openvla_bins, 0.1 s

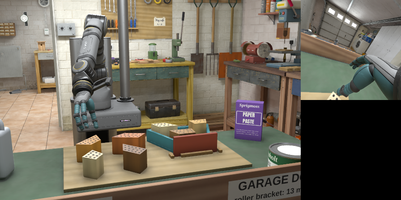R -174 73 919, 31 94 -14, -23 -7 -97, 68, tips 12 -1 105, 18 80 105, 3 80 106. Base. Camera 1286, -1 -98 -21

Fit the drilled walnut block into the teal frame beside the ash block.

144 128 137 138 139 129 214 128 128 128 128 128 128 128 128 128 128 128 128
